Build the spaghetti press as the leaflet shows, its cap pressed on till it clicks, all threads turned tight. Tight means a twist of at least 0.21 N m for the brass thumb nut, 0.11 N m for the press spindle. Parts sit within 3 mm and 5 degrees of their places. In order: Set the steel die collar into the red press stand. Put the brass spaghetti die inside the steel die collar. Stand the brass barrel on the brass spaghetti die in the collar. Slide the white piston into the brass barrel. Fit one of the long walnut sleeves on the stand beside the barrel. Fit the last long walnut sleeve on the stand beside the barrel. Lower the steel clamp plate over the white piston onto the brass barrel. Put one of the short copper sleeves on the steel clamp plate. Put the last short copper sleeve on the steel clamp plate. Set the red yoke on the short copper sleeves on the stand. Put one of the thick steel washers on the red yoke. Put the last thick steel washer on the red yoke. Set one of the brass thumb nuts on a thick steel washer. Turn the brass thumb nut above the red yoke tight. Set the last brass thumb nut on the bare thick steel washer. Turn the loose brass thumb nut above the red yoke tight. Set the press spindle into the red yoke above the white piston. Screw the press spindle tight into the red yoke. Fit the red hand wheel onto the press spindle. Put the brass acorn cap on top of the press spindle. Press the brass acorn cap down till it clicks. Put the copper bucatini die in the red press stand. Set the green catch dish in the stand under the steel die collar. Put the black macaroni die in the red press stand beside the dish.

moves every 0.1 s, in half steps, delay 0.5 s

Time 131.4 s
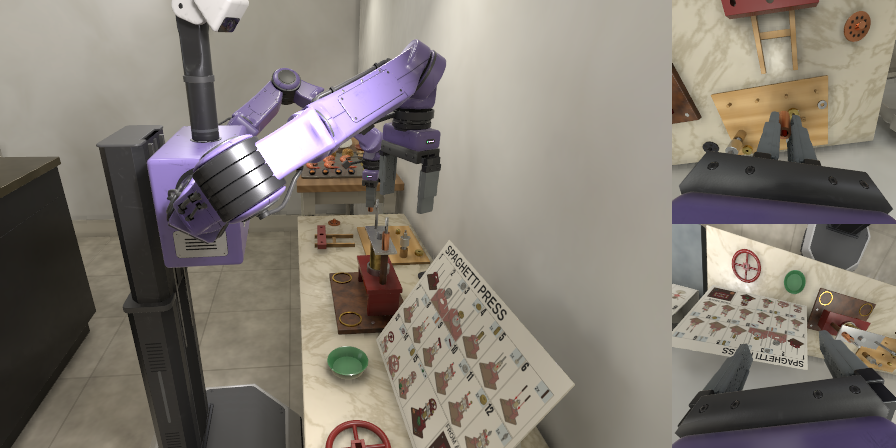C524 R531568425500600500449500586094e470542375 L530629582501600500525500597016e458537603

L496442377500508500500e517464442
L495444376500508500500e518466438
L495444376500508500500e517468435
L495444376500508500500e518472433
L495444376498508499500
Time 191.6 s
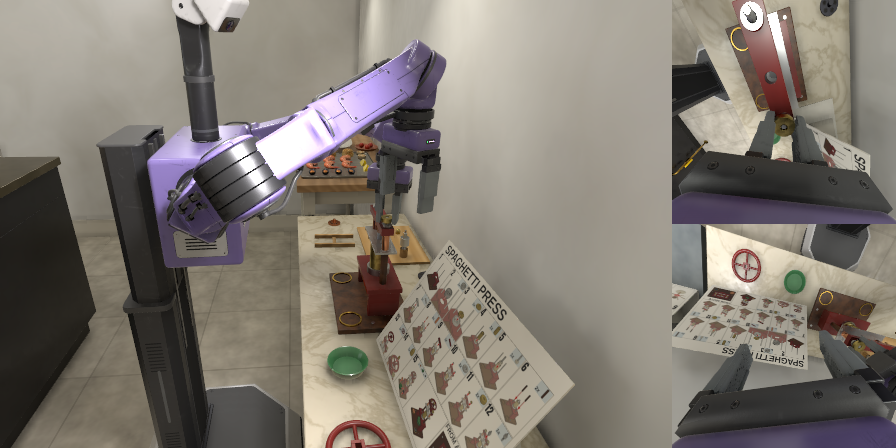C524 R531568425500600500449500586094e470542375 L531602478500600500585500447027e493557552

L497500498500648500500
L498500499500648500500e502534489
L497500501500648500500e501516494
L497500501500646500500e501508494
L497500501500626500500
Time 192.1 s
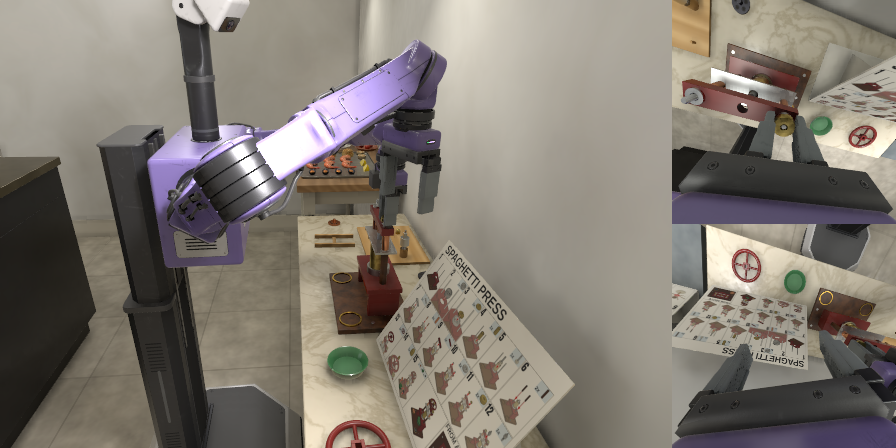C524 R531569425500600500449500586094e470542374 L531602477500600500500500400027e495568550

L497500501500602500500e500500500
L497500501500564500500
hold
hold
hold
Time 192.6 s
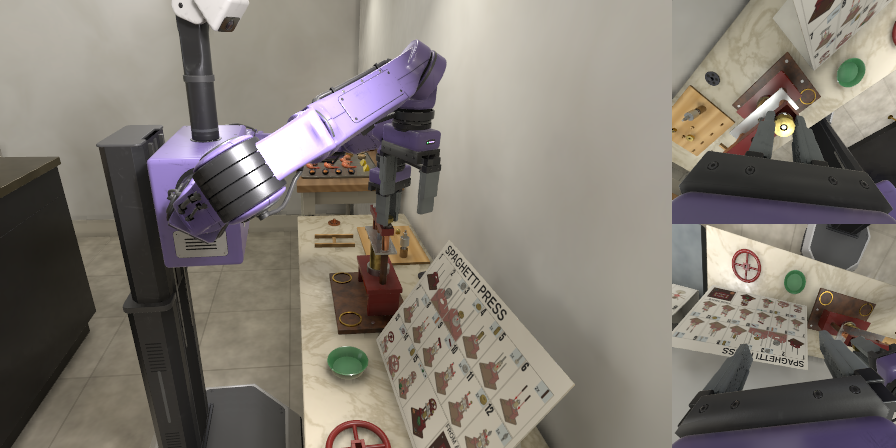C524 R531569425500600500449500586094e470542375 L531602477500600500413500450027e495573549

hold
L497500501500456500511
L497500501500410500500
L499500502500370500500e496450514
L500500500500356500500
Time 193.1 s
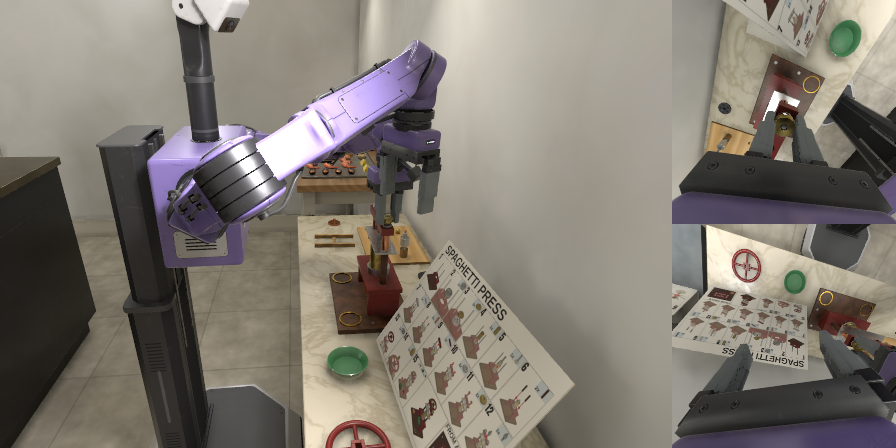C524 R531569425500600500449500586094e470542375 L531602477500600500405500470027e495573549

L502500501500352500500e492448509
L502500501500352500500
L500498500500352500500e488448504
L500498500500352500500
L500498500500352500500e485446498
